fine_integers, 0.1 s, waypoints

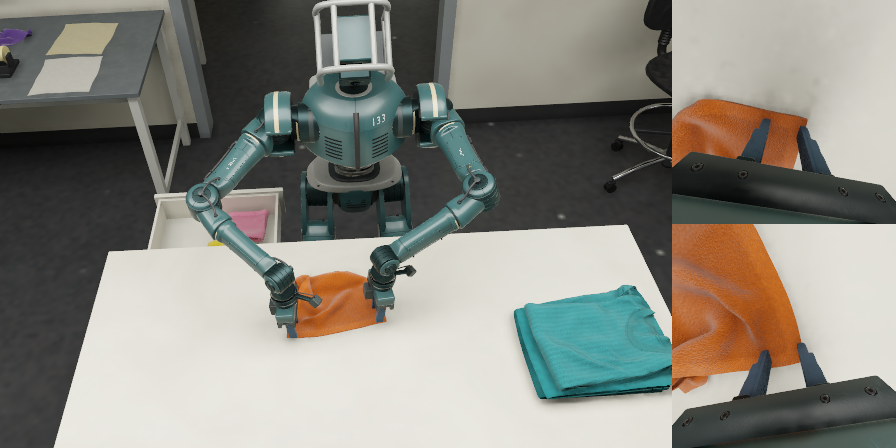R 507 -202 816, 0 8 -100, 100 -8 -1, 37. L 473 30 818, 1 -8 -100, 99 15 0, 38. Base. Camera 1572 -74 2281, -70 0 -71, 4 100 -4
50736,-20162,81629,-22574,-20919,-841,3707,47323,2953,81813,20049,23375,-893,3816,0,0,0

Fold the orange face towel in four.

50741,-20165,81119,-22430,-21060,-838,3710,47303,2938,81245,20057,23376,-892,3815,33,-5,-1
